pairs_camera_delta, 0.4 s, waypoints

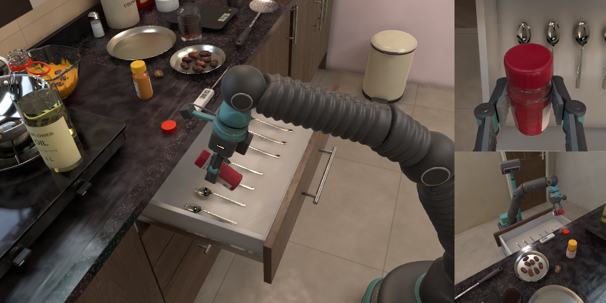R -23 36 866, -22 63 74, 37 -65 66, 41. Camera 778, -7 -73 -68

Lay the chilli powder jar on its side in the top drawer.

position x=+57 y=+62 z=+44 rotation rx=-9.4 ry=+17.8 rz=-15.6 grip=-10
